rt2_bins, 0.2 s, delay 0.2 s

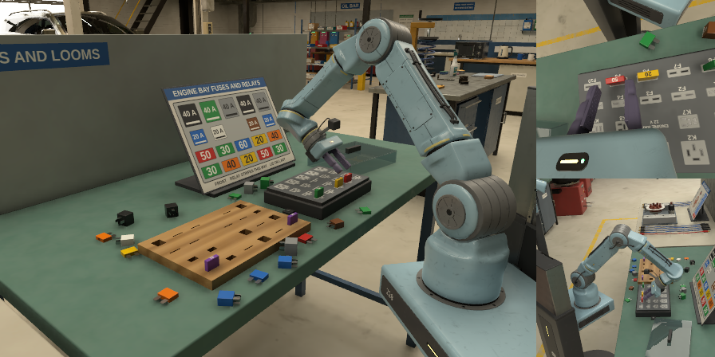R 201 -368 83, -52 58 -63, 75 67 0, 36. Base. Camera 576 676 429, -16 -93 -33, -99 17 0

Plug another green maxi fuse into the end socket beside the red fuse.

0 159 127 125 110 109 181 127 128 128 128
